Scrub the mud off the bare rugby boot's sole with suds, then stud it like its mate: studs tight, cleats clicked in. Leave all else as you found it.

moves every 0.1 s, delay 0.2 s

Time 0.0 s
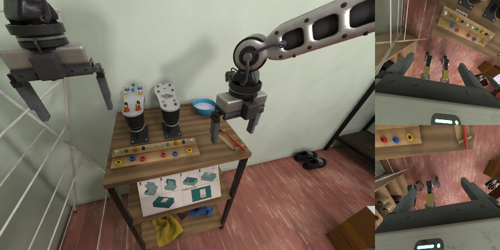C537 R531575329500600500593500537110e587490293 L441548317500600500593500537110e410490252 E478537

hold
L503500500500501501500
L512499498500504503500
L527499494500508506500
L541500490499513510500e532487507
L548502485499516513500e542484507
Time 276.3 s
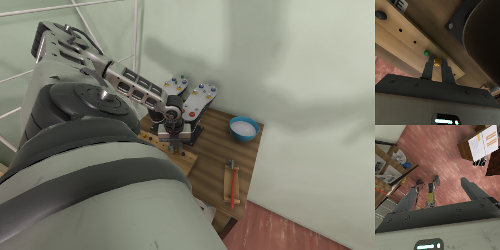C544 R606571216500600500552500415110e581486155 L489628343500600500600500500012e431530340 E558544

hold
hold
hold
L500494500
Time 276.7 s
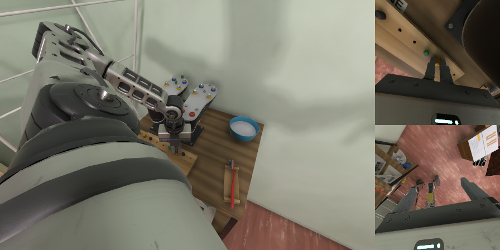C544 R606571216500600500552500415110e581486155 L489628343500600500600500500012e431530340 E558544

L500486500
L500472501
L501460501
L501456502500496500500e485488487
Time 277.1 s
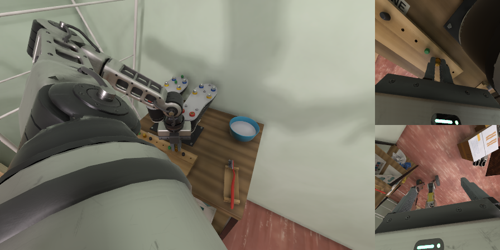C544 R606571216500600500552500415110e581486155 L489622343500600500600500500012e429528338 E558544

L502459503500490500500e486494488
L503471503499476500500
L502484502499463500500
L502489503500457500500
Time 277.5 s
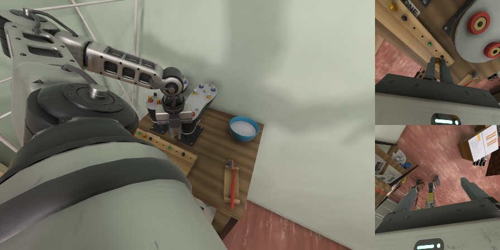C544 R606571216500600500552500415110e581486155 L490605344500600500598500519012e423524334 E558544

L502489502500457500500
L502489502500457500500
L502489503500457500500
L503490503500456500500
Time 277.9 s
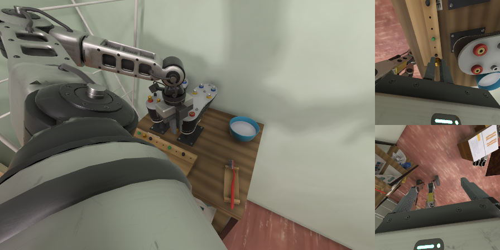C544 R606571216500600500552500415110e581486155 L491599345500600500560500580012e423523333 E558544

L503490503500456500500
L503490503500457500500e501503501
L503490504500457500500e500505501
L504490504500457500500
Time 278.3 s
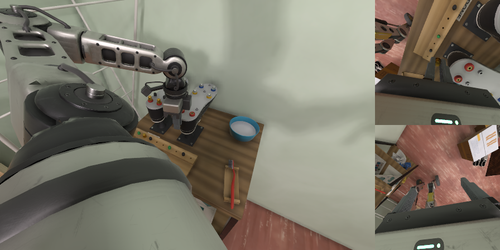C544 R606571216500600500552500415110e581486155 L492595346500600500507500600012e423524333 E558544

L504490504500456500500
L504491504500456500500
L504491505500457500500
L505492506500457500500
